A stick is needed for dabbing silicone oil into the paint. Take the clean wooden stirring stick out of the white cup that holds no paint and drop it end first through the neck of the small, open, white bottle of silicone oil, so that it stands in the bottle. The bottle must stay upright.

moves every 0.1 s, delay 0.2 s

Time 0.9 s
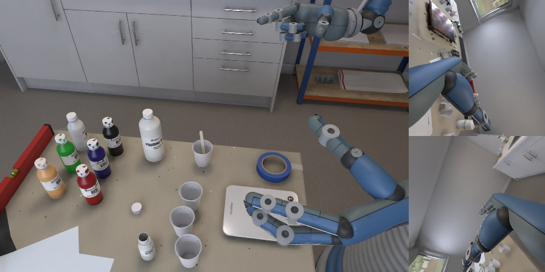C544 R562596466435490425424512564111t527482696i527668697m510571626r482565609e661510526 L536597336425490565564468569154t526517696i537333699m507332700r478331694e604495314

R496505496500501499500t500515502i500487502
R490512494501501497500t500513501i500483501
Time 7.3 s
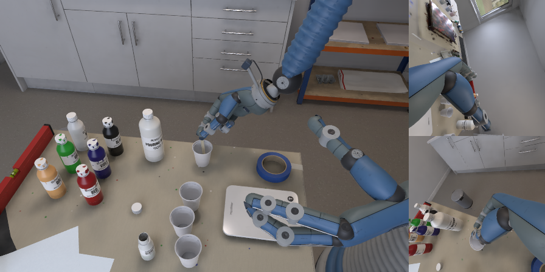C544 R499671432432558455482547587000t527560698i530591700m511570620r482564606e603525443 L536597336425490565564468569154t526517696i537333699m507332700r478331694e604495314

Ri500495500
Rt500503499i500497499m500500499r500500499
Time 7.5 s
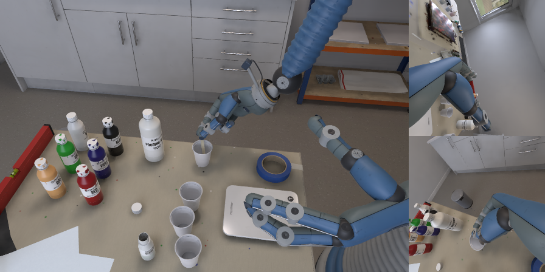C544 R499671432432558455482547587000t527562698i530589700m511570620r482564606e603525443 L536597336425490565564468569154t526517696i537333699m507332700r478331694e604495314

Rt500507497i501493497m500499495r500500496
Rt501510496i502491496r500500495
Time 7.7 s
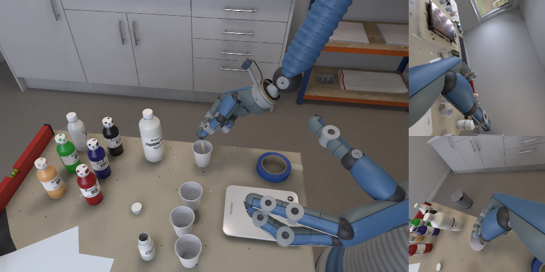C544 R499671432432558455482547587000t527563699i530588701m511570620r482564606e603525443 L536597336425490565564468569154t526517696i537333699m507332700r478331694e604495314

Rm500499495r500500495
Rt501510497i502490497m500500495r500500495
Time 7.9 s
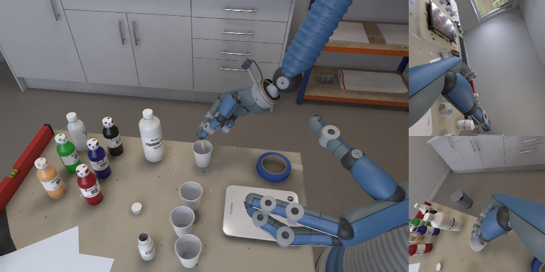C544 R499671432432558455482547587000t527564698i530587700m511570618r482564605e603525443 L536597336425490565564468569154t526517696i537333699m507332700r478331694e604495314

Rm500500495r500500495
Ri501490497m500500495r500501496
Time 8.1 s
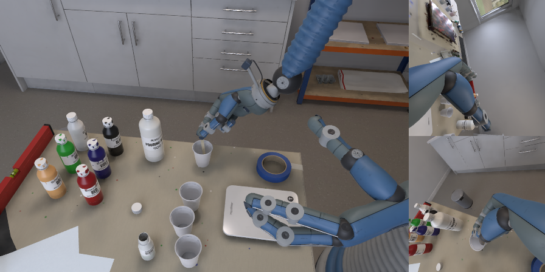C544 R499671432432558455482547587000t527564697i531587700m511569615r482565601e603525443 L536597336425490565564468569154t526517696i537333699m507332700r478331694e604495314

Rm500500495r500501496
Rm500500495r500501496
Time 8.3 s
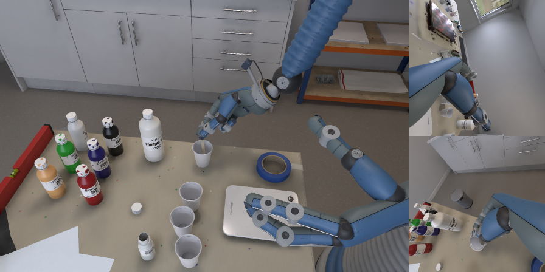C544 R499671432432558455482547587000t527564698i531587700m511569611r482565598e603525443 L536597336425490565564468569154t526517696i537333699m507332700r478331694e604495314

R501497500m500500495r500501496
R501491501e500500493
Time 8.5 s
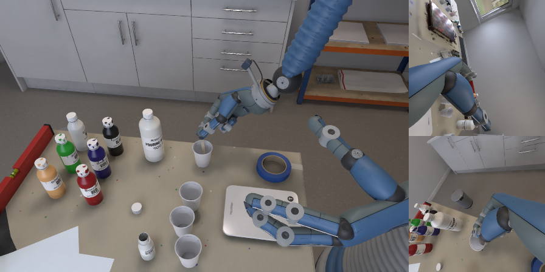C544 R499671432432558455482547587000t527564698i530586700m511569608r482565595e603525443 L536597336425490565564468569154t526517696i537333699m507332700r478331694e604495314

R500482501501499500500m500502497r499502498
R498468501503496502500
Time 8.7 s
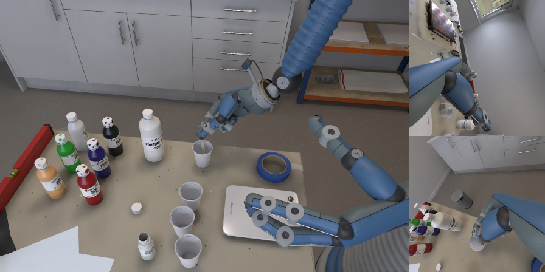C544 R499671432432558455482547587000t527564698i530586700m511569604r482566592e603525443 L536597336425490565564468569154t526517696i537333699m507332700r478331694e604495314

R497456499505493503500
R496450495508488505500
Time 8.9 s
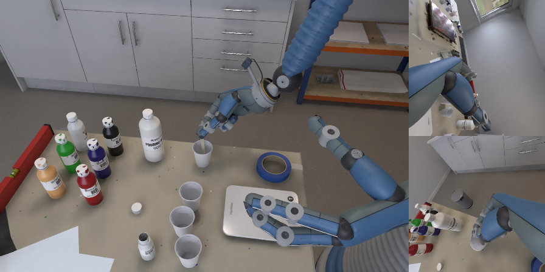C544 R499670432432557455482547587000t526564698i530586700m511570603r481567591e604523442 L536597336425490565564468569154t526517696i537333699m507332700r478331694e604495314

R496449491510485506500
R496453486512482508500
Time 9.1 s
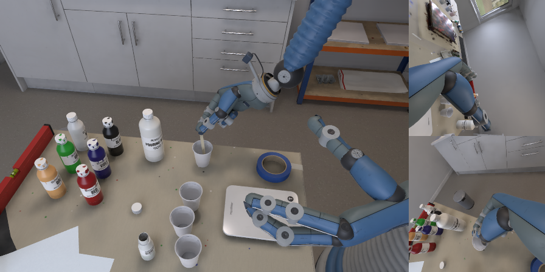C544 R498664432432557454479544587000t526564698i530586700m511571602r481568590e605519442 L536597336425490565564468569154t526517696i537333699m507332700r478331694e605495314

R496459481513481508500
R495465476513480509500
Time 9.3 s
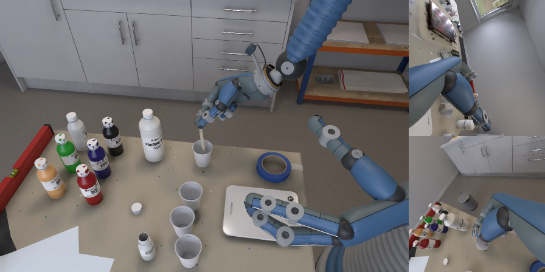C544 R498656431434558452472539587000t526564698i530586700m511571602r481568590e608514442 L536597336425490565564468569154t526517696i537333699m507332700r478331694e604495314

R495471470513480509500
R492474463512481509500e499501490
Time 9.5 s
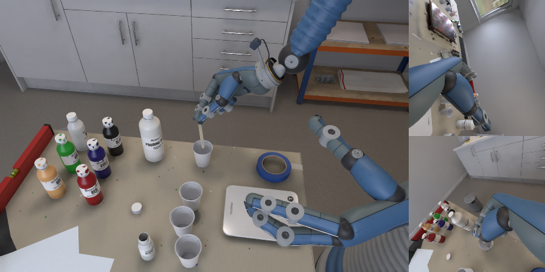C544 R497650428436559450462532587000t526564698i530586700m511571602r481568590e610510442 L536597336425490565564468569154t526517696i537333699m507332700r478331694e604495314

R490478456512482509500
R486482450510484507500
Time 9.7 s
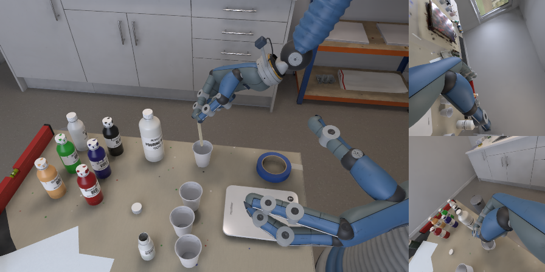C544 R496645424439560448451524584000t526564698i530586700m511571602r481568590e611508442 L536597336425490565564468569154t526517696i537333699m507332700r478331694e604495314

R484486447508487506500
R481490446506491505500
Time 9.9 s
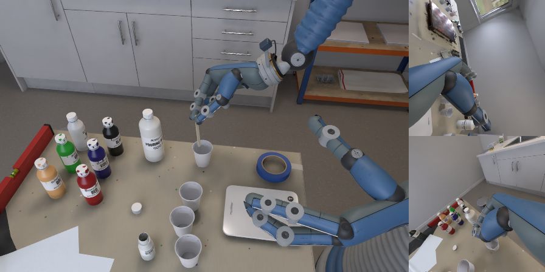C544 R495642418442561446442516580000t526564698i530586700m511571602r481568590e612507439 L536597336425490565564468569154t526517696i537333699m507332700r478331694e604495314

R480493445504494503500e493518464
R479496445e492521470
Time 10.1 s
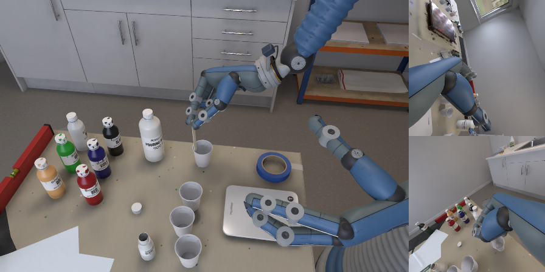C544 R493639410445562445435510576000t526564698i530586700m511571602r481568590e612508435 L536597336425490565564468569154t526517696i537333699m507332700r478331694e604495314

R478497445e490524477
R478498446e489526482
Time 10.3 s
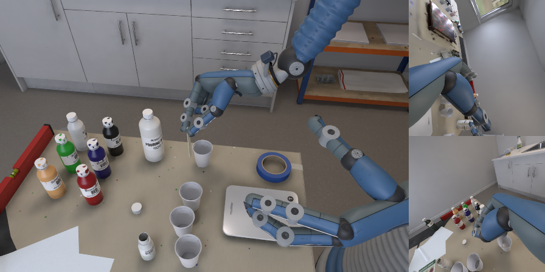C544 R490639401446563444432506573000t526564698i530586700m511571602r481568590e611509429 L536597336425490565564468569154t526517696i537333699m507332700r478331694e604495314

R478498446e488529483
R478499447e487531484
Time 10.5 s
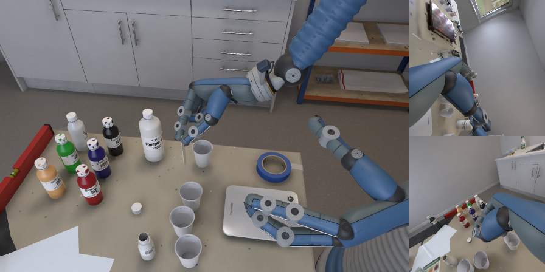C544 R486638393446563444431505572000t526564698i530586700m511571602r481568590e610512425 L536597336425490565564468569154t526517696i537333699m507332700r478331694e604495314

R477499446e487534484
R477501447e486537485
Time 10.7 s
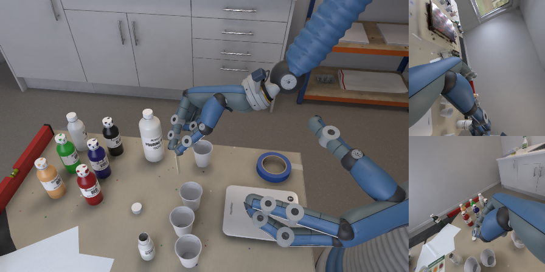C544 R482639384446563444431505572000t526564698i530586700m511571602r481568590e609515422 L536597336425490565564468569154t526517696i537333699m507332700r478331694e605495314

R477501447e486540487
R478502446499500501500e485545488
